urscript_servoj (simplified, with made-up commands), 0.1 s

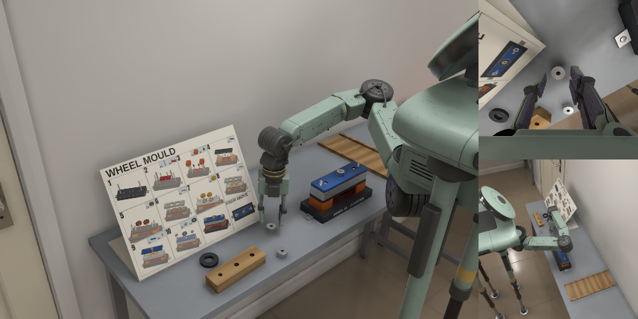R joints 41 106 -87 130 -76 82 129, 550 159 51, 0 0 -100, -64 -77 0, 42. Torso joints 618. Base. Camera -223 896 865, 67 -54 -50, -62 -78 0
servoj([0.7086, 1.8453, -1.5119, 2.2748, -1.3189, 1.4389, 2.2564])
rq_move(166)
set_torso([0.618])
set_base([0.000, 0.000, 0.0000])

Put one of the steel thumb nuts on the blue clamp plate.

servoj([0.7120, 1.8384, -1.5214, 2.2809, -1.3324, 1.4301, 2.2531])
